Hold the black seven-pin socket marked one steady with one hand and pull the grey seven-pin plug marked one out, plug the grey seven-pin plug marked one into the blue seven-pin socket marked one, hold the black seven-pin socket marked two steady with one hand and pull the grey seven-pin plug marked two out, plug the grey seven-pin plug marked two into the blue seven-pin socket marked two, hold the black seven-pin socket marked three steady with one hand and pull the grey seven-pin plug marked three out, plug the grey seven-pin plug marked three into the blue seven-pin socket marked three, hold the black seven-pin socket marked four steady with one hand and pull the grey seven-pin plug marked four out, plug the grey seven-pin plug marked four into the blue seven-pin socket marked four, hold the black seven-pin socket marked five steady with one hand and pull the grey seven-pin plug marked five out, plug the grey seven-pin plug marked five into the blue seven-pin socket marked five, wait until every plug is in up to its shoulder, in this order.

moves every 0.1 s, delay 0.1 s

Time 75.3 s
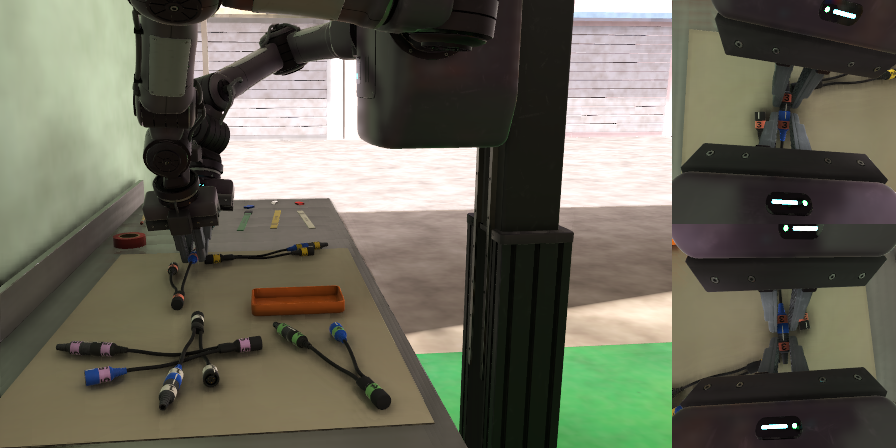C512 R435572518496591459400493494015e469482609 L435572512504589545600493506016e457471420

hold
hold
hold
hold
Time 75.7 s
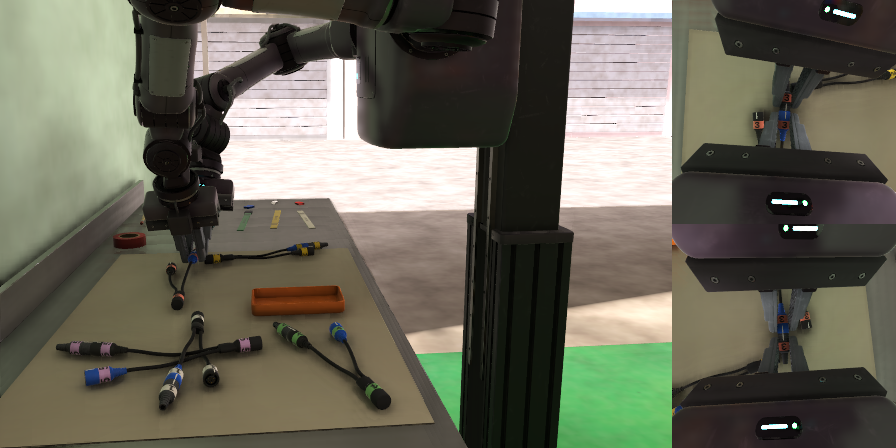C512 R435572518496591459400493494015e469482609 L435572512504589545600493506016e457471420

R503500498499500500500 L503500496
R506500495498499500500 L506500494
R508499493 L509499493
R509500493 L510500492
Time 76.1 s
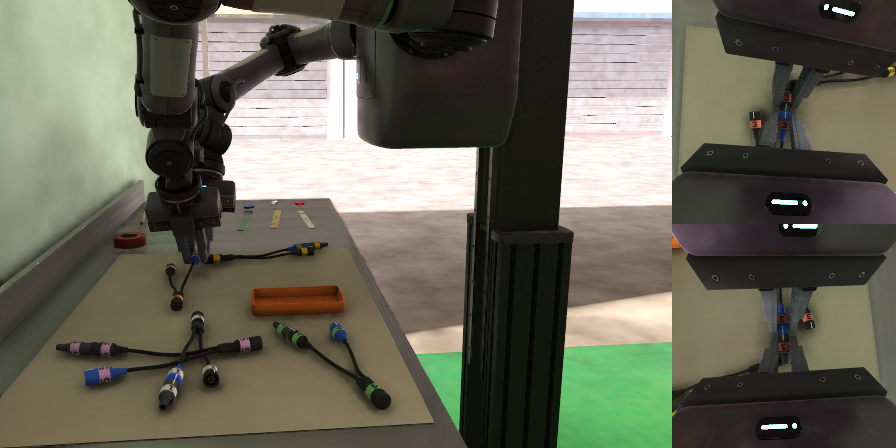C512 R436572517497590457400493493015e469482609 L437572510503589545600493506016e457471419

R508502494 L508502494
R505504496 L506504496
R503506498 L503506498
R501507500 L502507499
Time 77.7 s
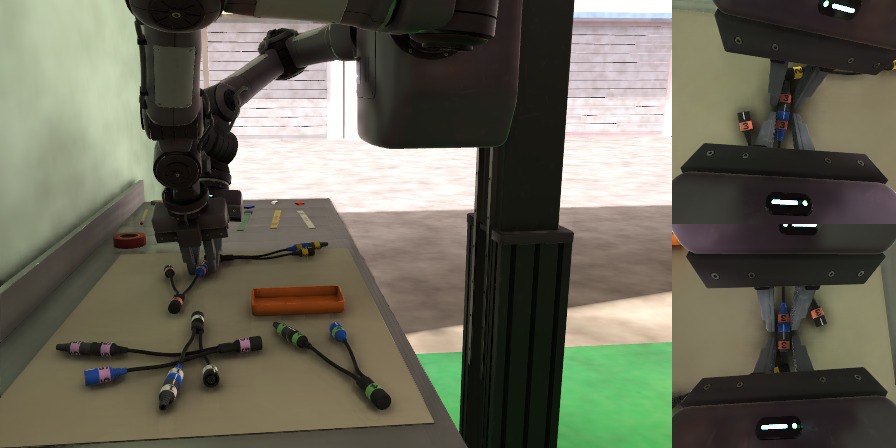C512 R439576515497590457400493493023e468484608 L440576509504589544600493506022e457473417

R501494499 L501494499500500501500
R500490500500500498500 L501490499500500502500
R500487500500501496500 L501487500500500504500
R500484500501501495506 L500484500500500506507
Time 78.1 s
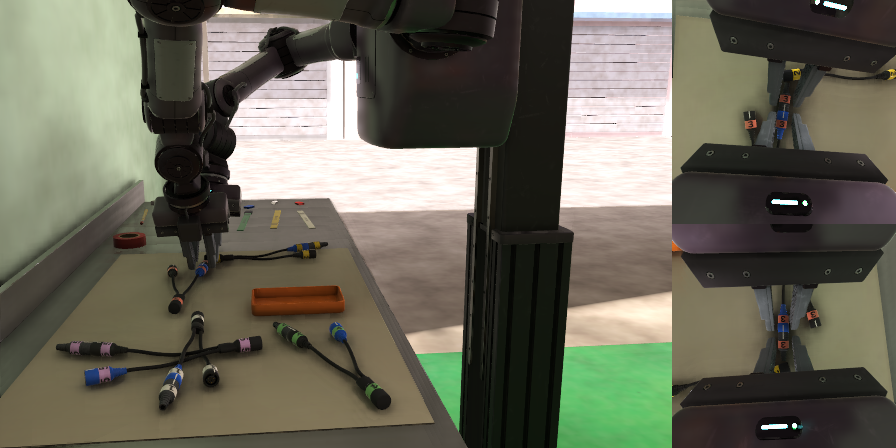C512 R439573515499590457400495493023e468483608 L440573508502590544600495506022e458471417

R501480500501500496500 L500480499
R501477499 L501477499500500502500
R501476499e500488501 L502476499
R501476499 L502477499
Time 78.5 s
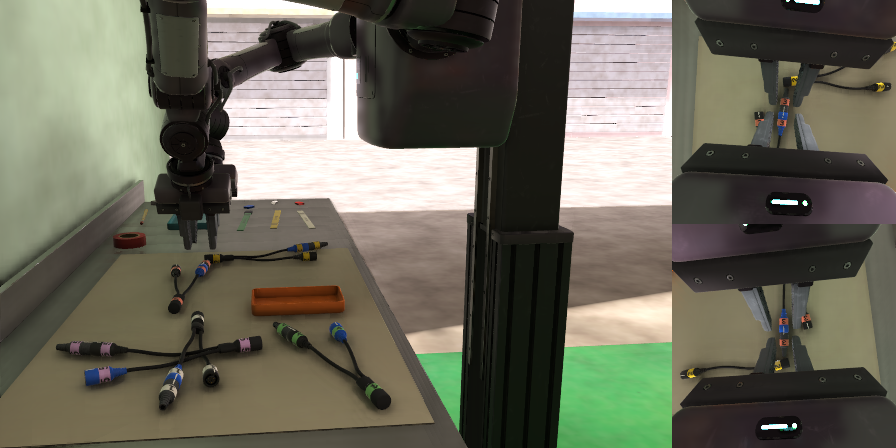C512 R439566515503591458400500494023e468480608 L439566509497590544600500506029e459466414

R501482499 L501482499
R501489499 L500489499
L501495500
hold
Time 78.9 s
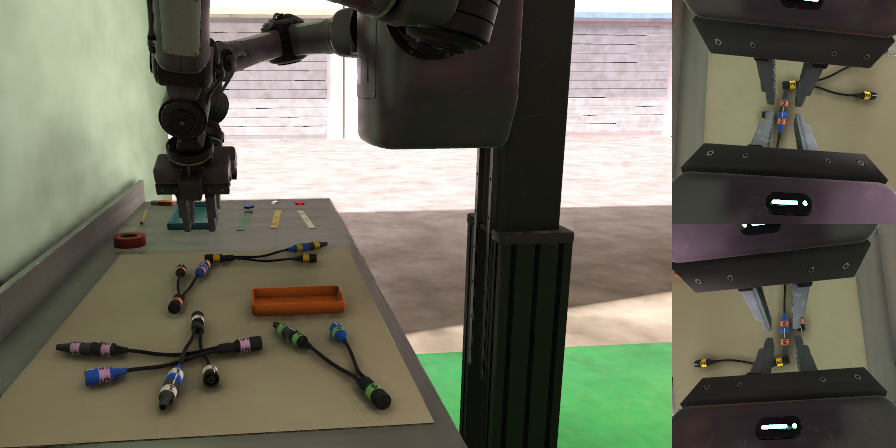C512 R439558515502591458400500494029e469477609 L439558508497590544600500506029e460462413

hold
R502499499
hold
B500502502
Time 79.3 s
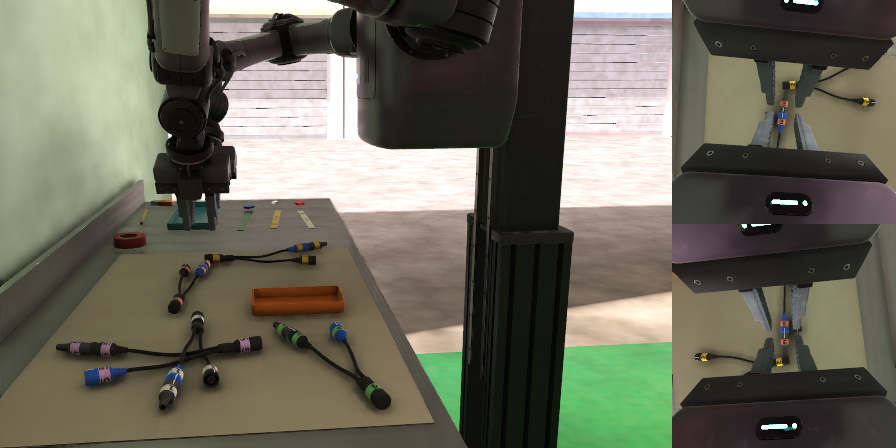C512 R439558515503591458400500494029e469477609 L439558509497590544600500506029e460462413

B498509509
B494521520
L502499496500500500500 B490534532
B487545543
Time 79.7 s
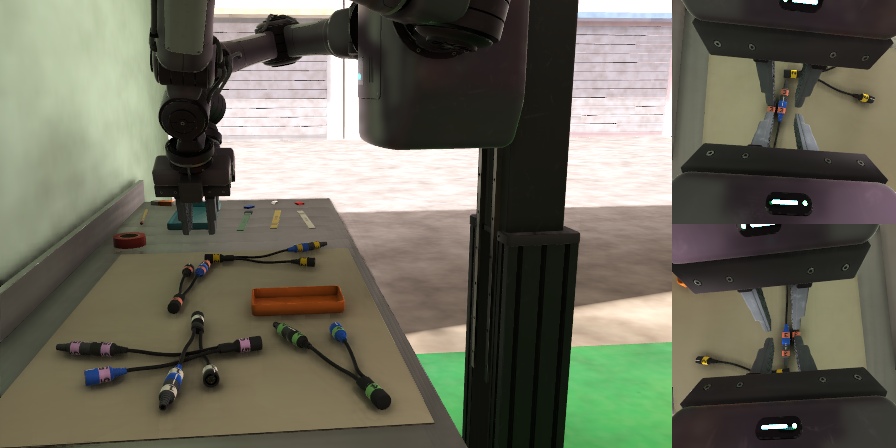C512 R440558506505590458401500490029e467477603 L441558500495590543599500510029e465462406

B484553550
B482557554
L501499501 B482557555
B483554553
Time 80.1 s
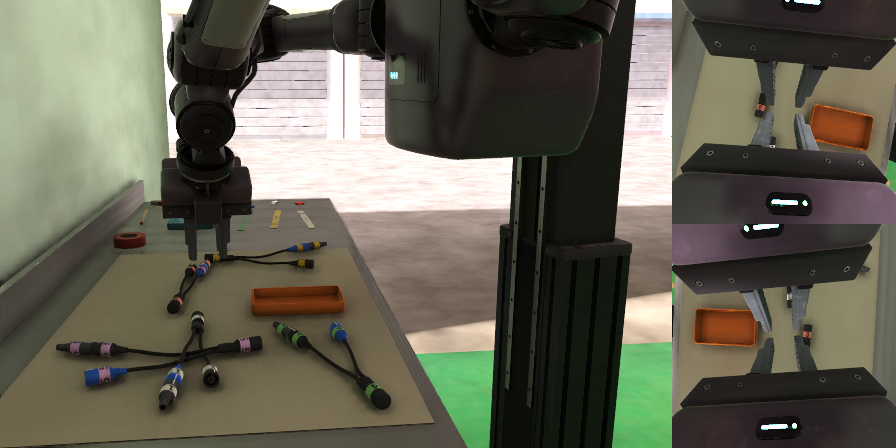C512 R451558466511591460403500474029e462477570 L453558460488590543597500526029e489461375

B485549547
B488540538
B492528528
B496516516
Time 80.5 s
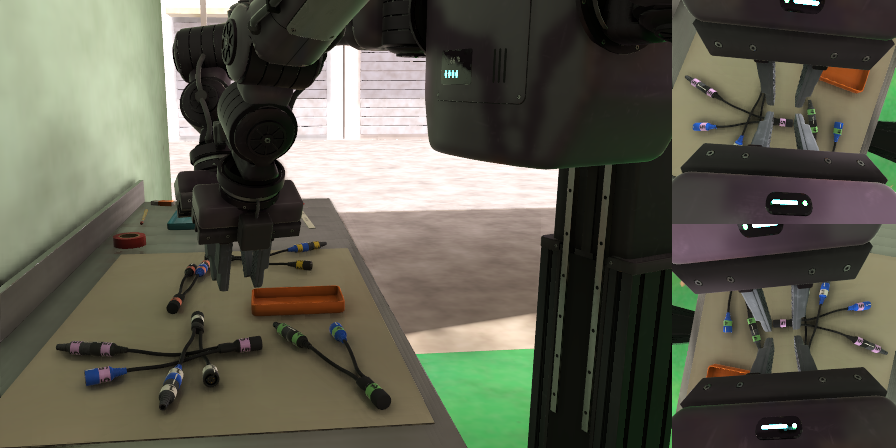C512 R464558438516591461407500462029e463477537 L467558432483590541593500538029e517461349

hold
hold
hold
L502499499
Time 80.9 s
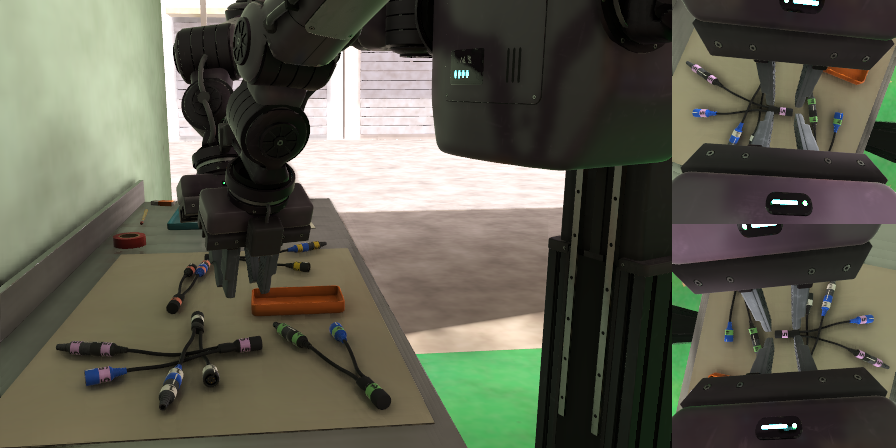C512 R466558433517591461408500460029e463477531 L470558427482590540592500540029e522462345

hold
hold
hold
hold
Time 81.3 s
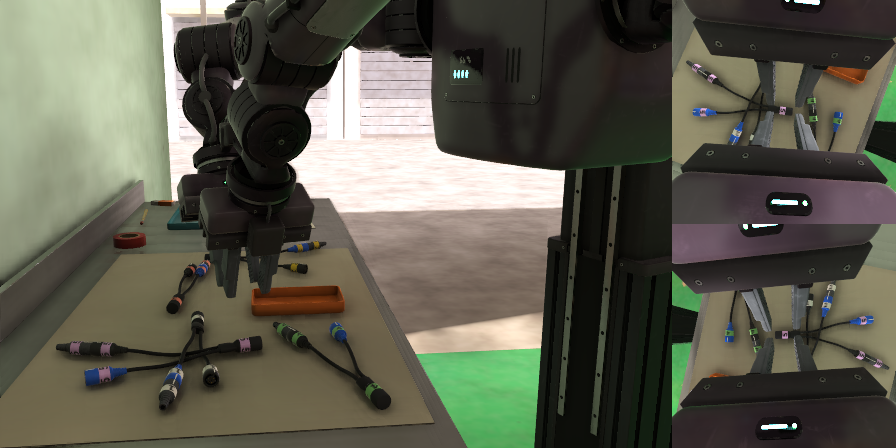C512 R467558432517591462409500460029e463477531 L470558426482590540591500540029e522461344

hold
hold
hold
hold
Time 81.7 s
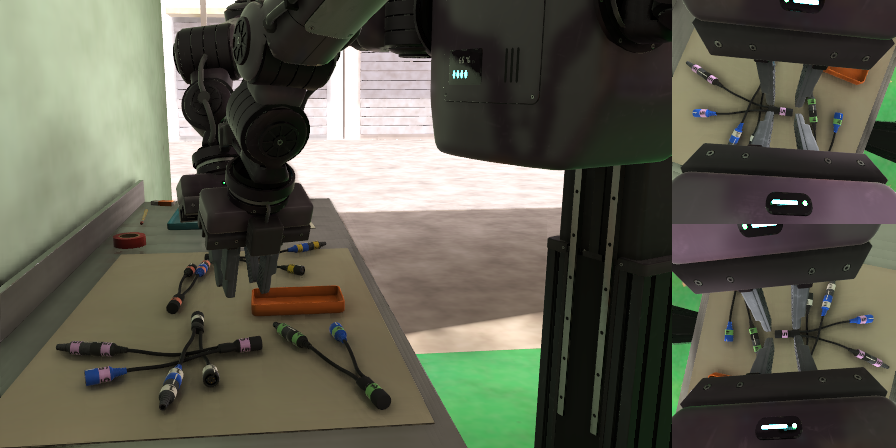C512 R467558433517591461408500460029e463477531 L470558427482590540592500540029e522461344

hold
hold
hold
hold
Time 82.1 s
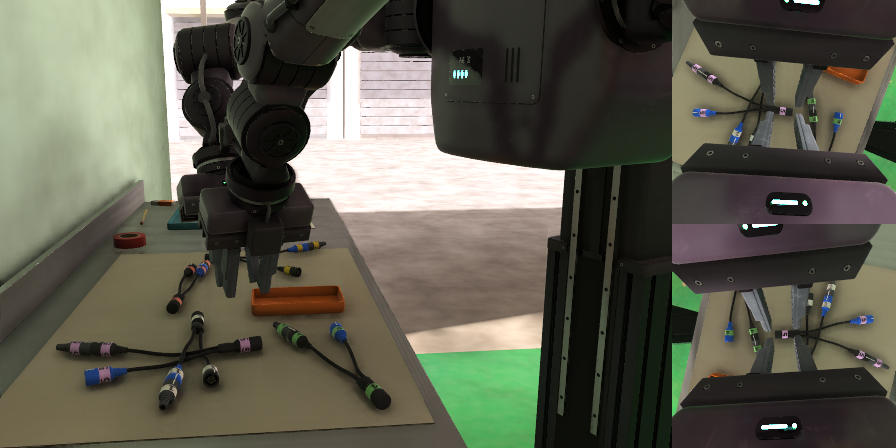C512 R467558433517591461408500460029e463477531 L470558427482590540592500540029e522461344

hold
hold
hold
hold
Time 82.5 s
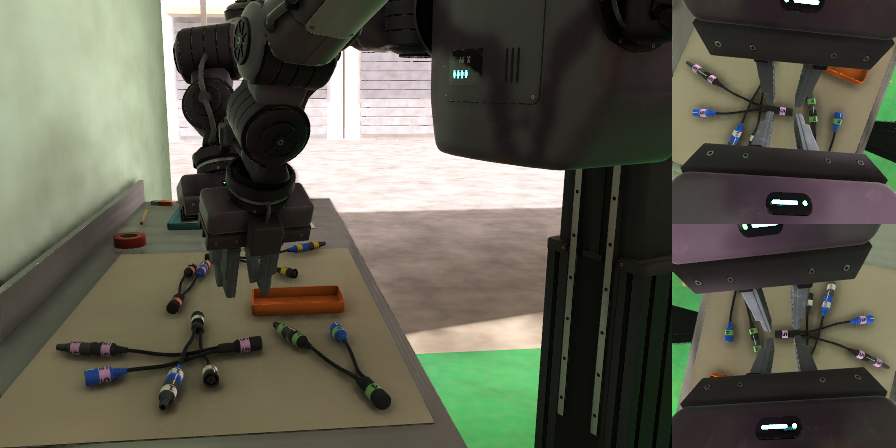C512 R467558433517591461408500460029e463477531 L470558427482590540592500540029e522461344

hold
hold
hold
hold
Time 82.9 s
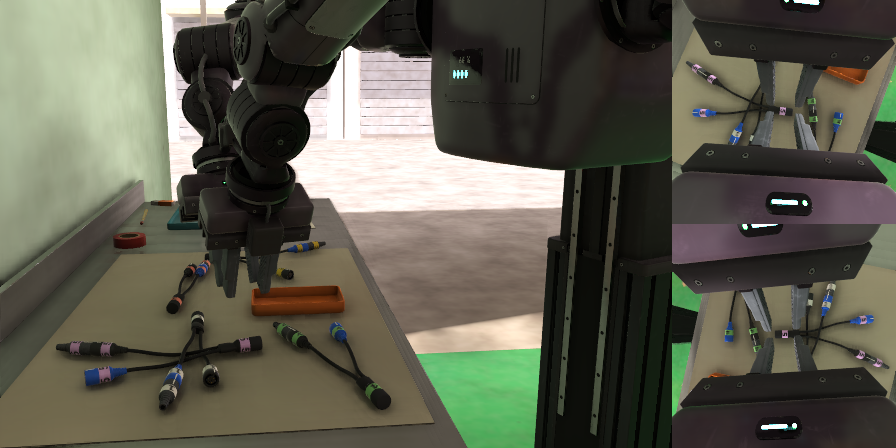C512 R467558433517591461408500460029e463477531 L470558427482590540592500540029e522461344

hold
hold
hold
hold
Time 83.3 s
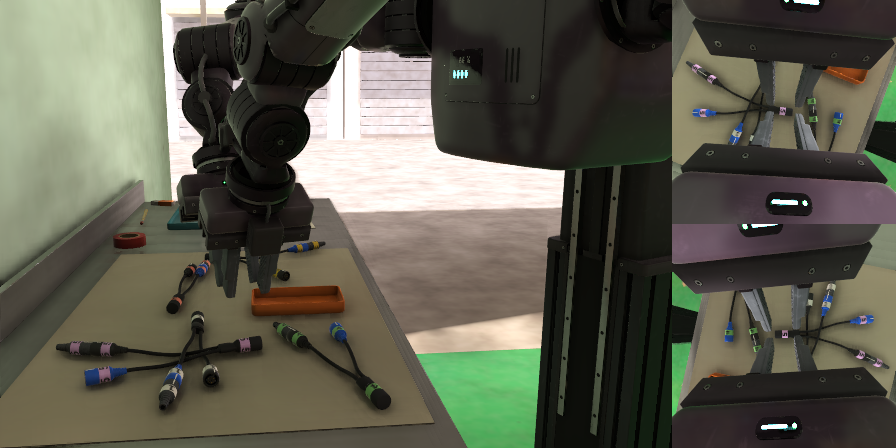C512 R467558433517591461408500460029e463477531 L470558427482590540592500540029e522461344

hold
hold
hold
hold
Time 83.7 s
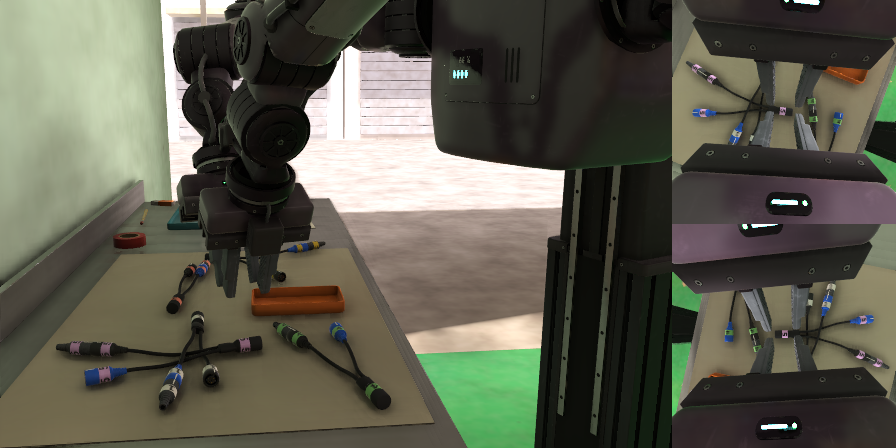C512 R467558433517591461408500460029e463477531 L470558427482590540592500540029e522461344

hold
hold
hold
hold
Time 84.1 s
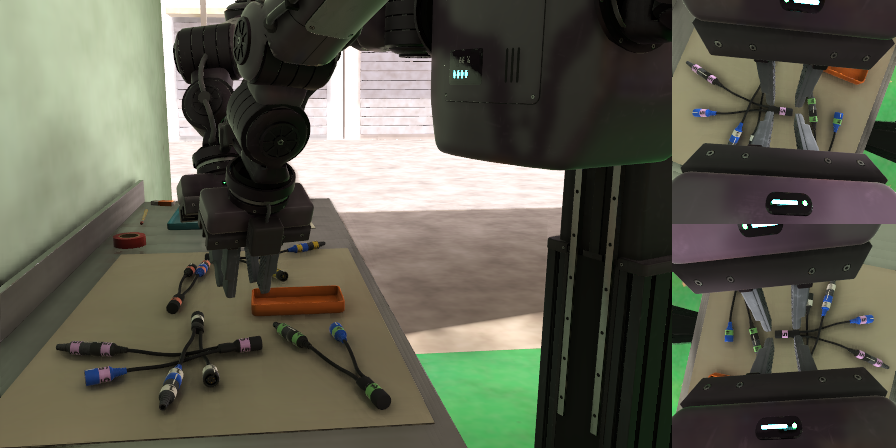C512 R467558433517591461408500460029e463477531 L470558427482590540592500540029e522461344

hold
hold
R502500501 L502500500
R504502506499498500500 L507502500499498500500
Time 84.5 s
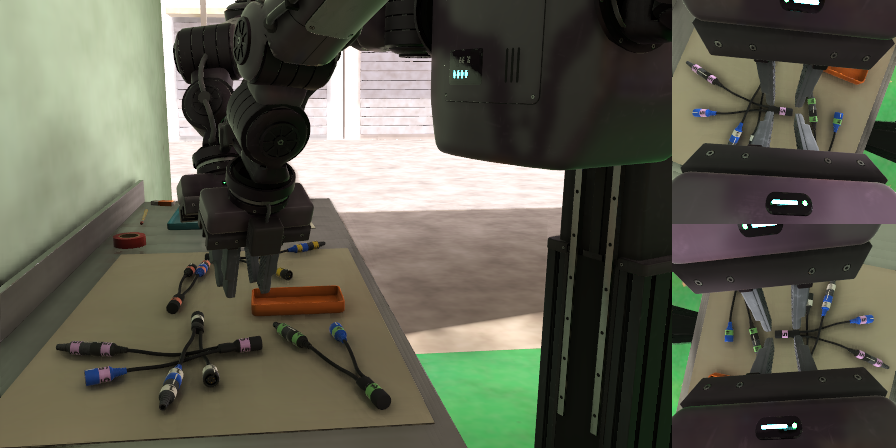C512 R467558433517591461408500460029e463477531 L470558427482590540592500540029e522461344

R508505512497496499500 L515506500497496499500
R513512521494493497500 L525513503494493497500
R517519526492491496500 L531520506493491496500
R516521523493492497500 L528522508493492496500
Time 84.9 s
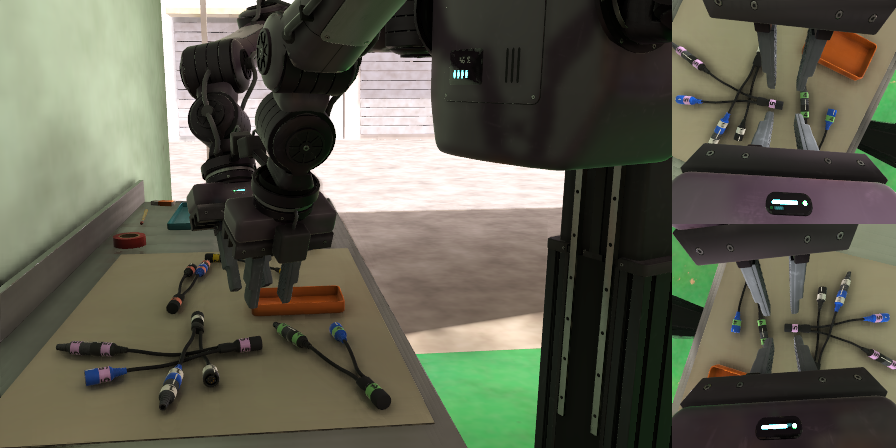C512 R470562440523588457412500452029e467478538 L478562428482593533588500548029e521462346

R514518515495493497500 L522519507495493497500
R510513508497495498500 L515514504497495498500
R506508504498498499500 L509509502498497499500
R503503502499499499500
